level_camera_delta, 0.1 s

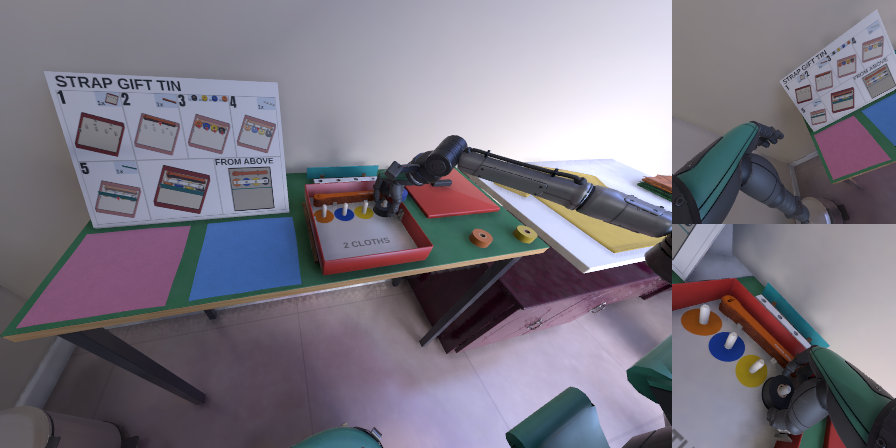R 165 371 480, 0 100 0, -42 0 91, 33, tips 15 13 124, 15 79 125, 6 44 65, -10 41 57, -22 41 52. L -439 47 117, 0 100 0, 37 0 -93, 96, tips 15 12 123, 21 -106 124, 4 -106 125, -13 -107 122, -28 -104 102. Base. Head -22 30. Camera 396, 6 69 72, 100 -9 0

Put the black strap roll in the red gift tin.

R500499500500500500501t500500500i500502500m500501504r500500505l501498504 L500500500 B500500500
